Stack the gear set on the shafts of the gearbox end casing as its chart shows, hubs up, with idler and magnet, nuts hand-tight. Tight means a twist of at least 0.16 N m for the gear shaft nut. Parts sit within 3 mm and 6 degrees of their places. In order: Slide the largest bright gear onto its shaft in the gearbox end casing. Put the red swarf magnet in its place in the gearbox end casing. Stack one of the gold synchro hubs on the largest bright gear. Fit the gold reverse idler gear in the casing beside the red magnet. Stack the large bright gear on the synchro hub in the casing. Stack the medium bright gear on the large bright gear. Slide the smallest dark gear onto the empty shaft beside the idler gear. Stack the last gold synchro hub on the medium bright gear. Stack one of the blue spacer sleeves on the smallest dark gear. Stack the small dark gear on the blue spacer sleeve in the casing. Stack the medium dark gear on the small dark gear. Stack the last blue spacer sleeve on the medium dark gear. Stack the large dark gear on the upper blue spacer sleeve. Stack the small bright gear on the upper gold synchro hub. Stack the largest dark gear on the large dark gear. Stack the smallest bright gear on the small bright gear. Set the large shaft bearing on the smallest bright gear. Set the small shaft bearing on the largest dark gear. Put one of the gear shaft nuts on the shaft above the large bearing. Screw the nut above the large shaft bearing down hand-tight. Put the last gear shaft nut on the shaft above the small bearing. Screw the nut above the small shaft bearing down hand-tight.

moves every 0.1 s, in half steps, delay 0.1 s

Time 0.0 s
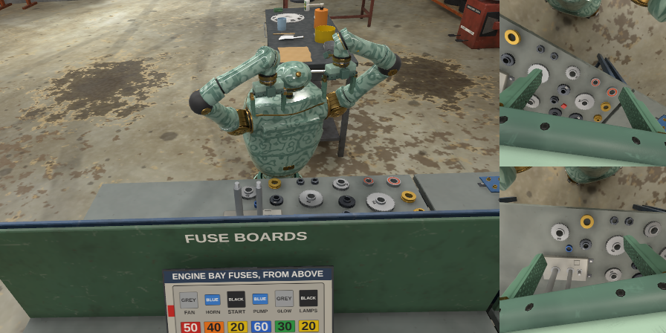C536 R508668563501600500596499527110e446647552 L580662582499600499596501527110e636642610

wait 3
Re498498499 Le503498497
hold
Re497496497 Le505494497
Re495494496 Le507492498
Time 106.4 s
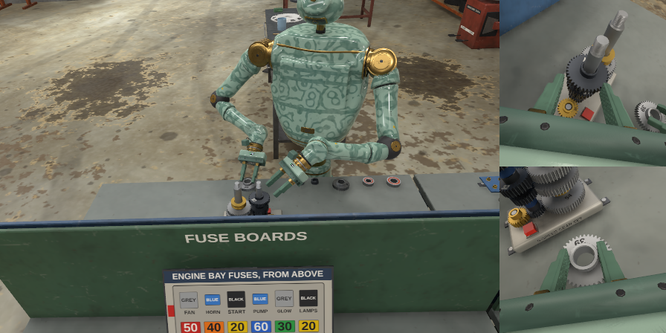C536 R482728537474558423405500531039e452685635 L513709492425557466458500591052e623690529

R491406448 L605530488501474498500e581518546
R492406447 L606532484501472498500
R492406450 L606532484500470500500
R492406450 L610532486500470500500
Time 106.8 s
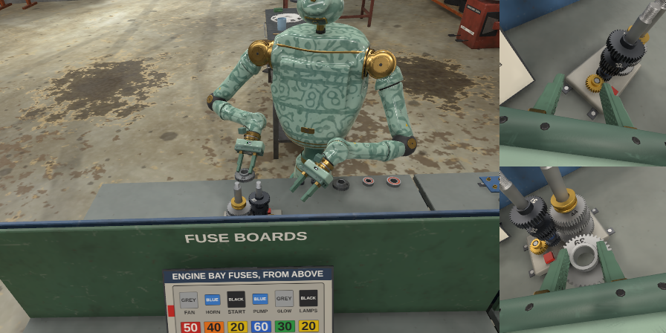C536 R480711527474558423405500531039e451684627 L534715490433558453443500582052e636693536

R494408448498498499500 L610532486500472500500e570498557
R492408444 L611532485500470500500
R490416440 L610532486500470500500
R489422431 L611532488498470499500
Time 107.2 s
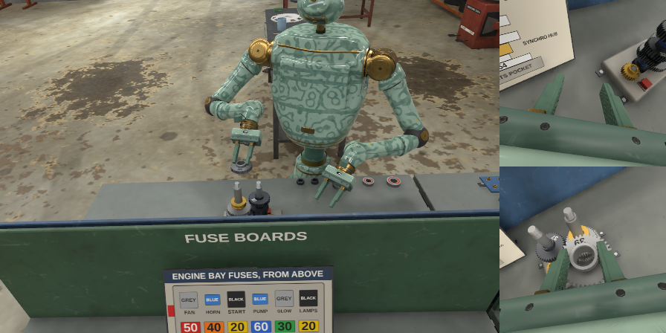C536 R478689513475558423405500531039e450682608 L561722487446557438425499566052e656691551

R490448427 L610532486498472499500e550486556
R488480423 L612532486500472500500e544486557
R491506436 L611532488500470500500e538484557
R493520458 L613532489500470500500e531484554
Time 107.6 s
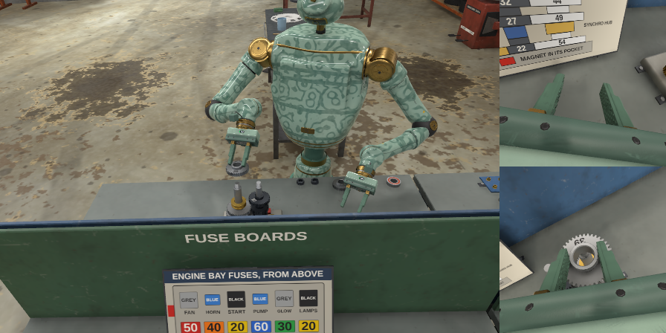C536 R475684496475558423405500531039e453679595 L585729484460557428413500549052e666687563

R495520481 L613532489498470499500e524486553
R499508494499500502500 L613532489498470499500e518490551
R502500501 L607530490500472500500e512492546
L600530492501474498500e507496542
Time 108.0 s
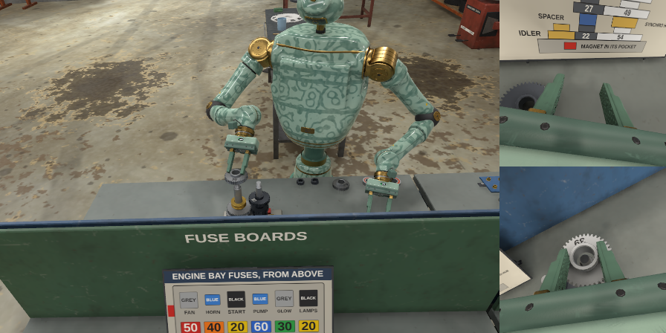C536 R475687494475558422405500531039e454679594 L606735482474557422405500532052e670685571

L588526494501476498500e502498533
L562518497500482500500
L538510498498490499500
L518504500
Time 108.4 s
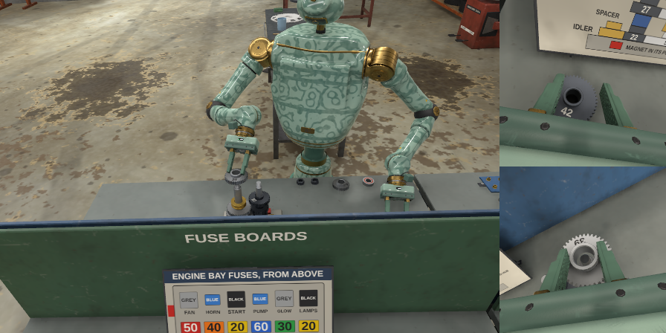C536 R475687494475558422405500531039e454679594 L622740480485557419402500517052e672683578

hold
L500500500500498500500
hold
hold
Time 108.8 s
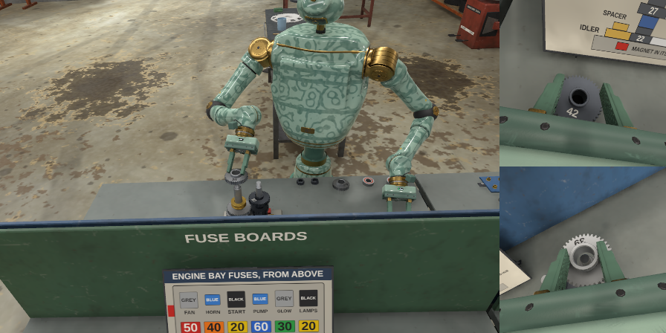C536 R475687494475558422405500531039e454679594 L623740480487557419401500516052e672684579

hold
hold
R500496503
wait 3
R500510490 L500514503
R501522483 L500528503
R502530488 L500528500
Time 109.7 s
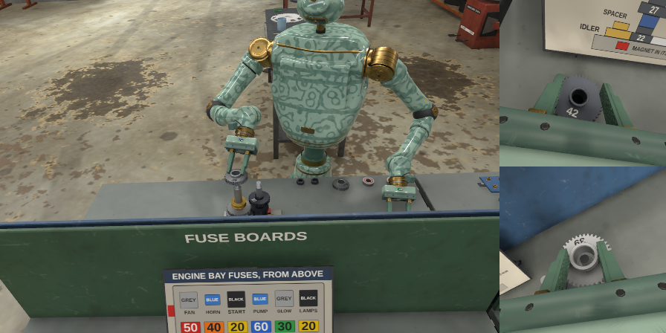C536 R474688493474558422405500531039e454679594 L623741480487557419401500516052e671684579

R501534496 L500524500
R502542501 L500514503
R502548504
R500558503
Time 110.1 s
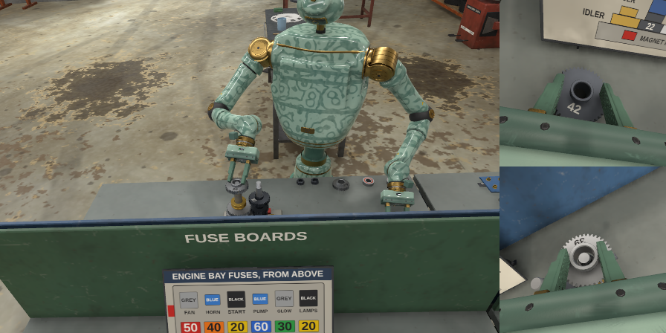C536 R475696491475557422405500531040e456681595 L623747480487557419401500516052e668687580

R499560502
R499550502
R502534501
R500516503
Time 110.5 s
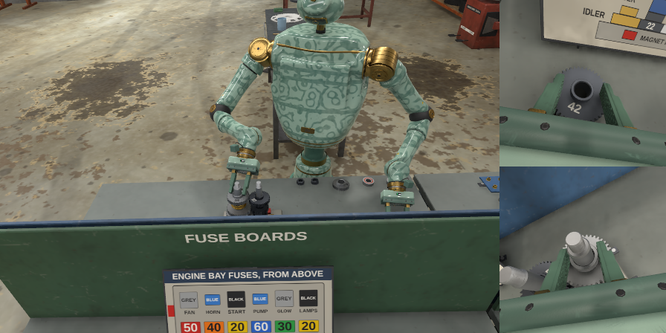C536 R475709491475558422405500531039e457684597 L623747480487557419401500516052e668687580

hold
R499502502
hold
R500502500500500500521 L500498500500500500460
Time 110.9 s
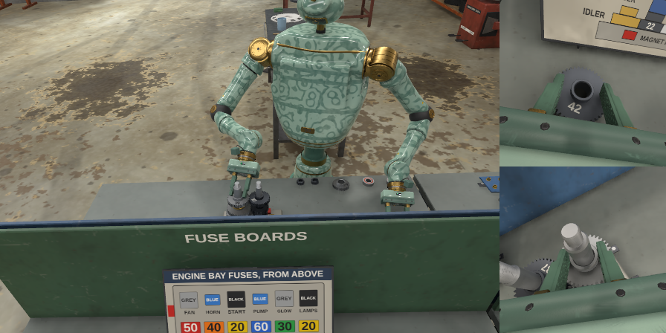C536 R475711491474557422405500531039e458684598 L623747480487557419401500516052e668687580

L500498500500500500460
L500500500500500500462
hold
R502498504 L500494500
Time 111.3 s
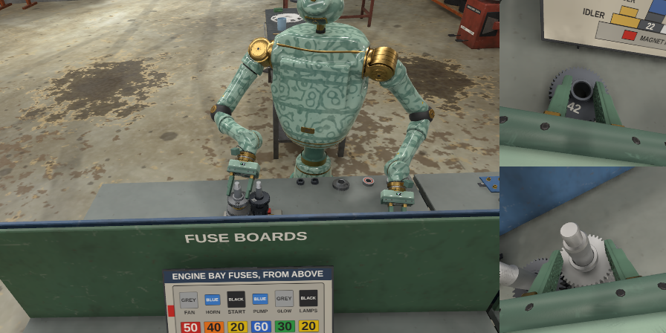C536 R475712491474557422405499531060e458684598 L623747480487557419401500516031e668687580

R506490521 L500472500
R513482541 L494442501500502500500
R522484562498502499500 L472420503498508499500
R528494573500504500500 L445412504497514500500e522478477
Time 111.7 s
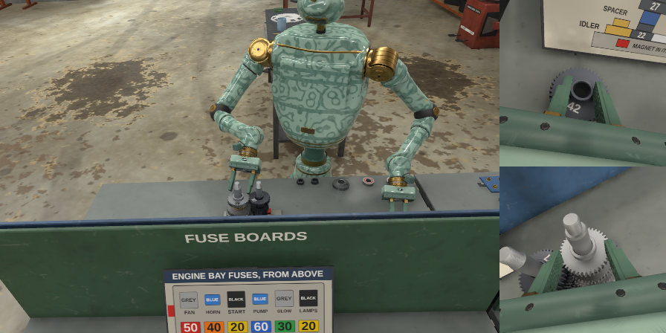C536 R477709497474557422405500531060e456685601 L622739481486558420401500517031e672684578

R535522570500506500500 L421426505499518502500
R539546566500510500500 L404440504499522502500
R537552559500510500500 L395446505497526500500
R535546552500508500500 L394446506499526502500
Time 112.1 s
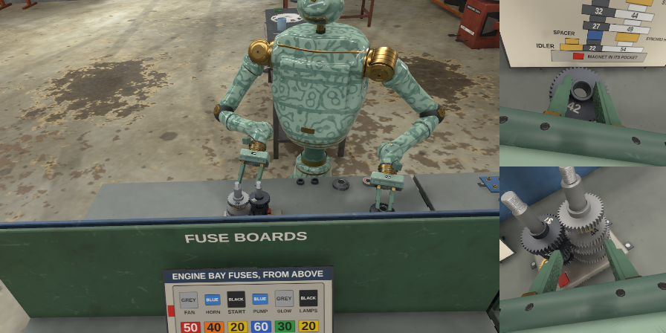C536 R485715512470557423407500536060e459690611 L604725482475558423405501531031e674681571

R528536541500506500500 L396448507499526502500e469520449
R520524529500504500500 L393448508499526502500e461524450
R510512516 L393446508497526503500e455522445
R503504505 L397448509499526502500e450520444
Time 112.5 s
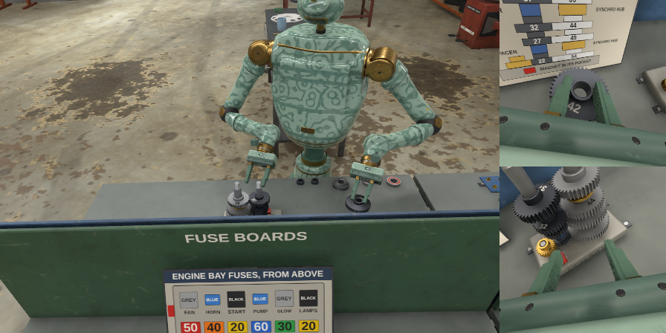C536 R491722520468557424408500539060e465695618 L578713483459558430414500551031e664687556

L396448510499528502500e442520442
L396446510499526502500e435518444
L394446509499526502500e428514443
L396446510499526502500e425508443
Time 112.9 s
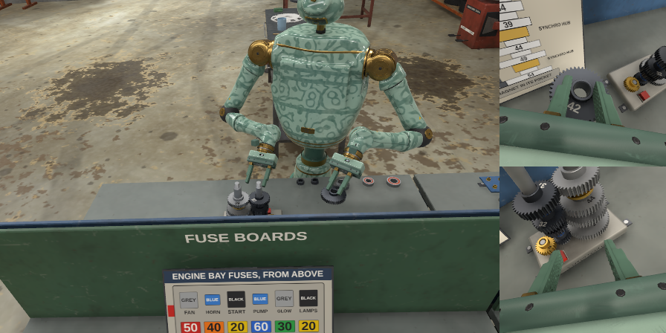C536 R491722520467557424408500539060e465695618 L558704485448558438424501565031e654690546

L397448511499526502500e422504444
L397448511497526503500e419498447
L397452511499526502500e418492451
L395454512500526503500e414486453
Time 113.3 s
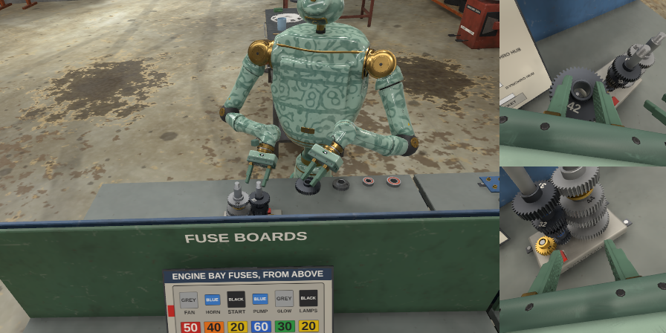C536 R491722520467557424408500539060e465695618 L532693487435558451440501580031e631690531

L395462512500526503500e418482458
L393468510499526502500e416478464
L397476511499524502500
L407486512500522503500
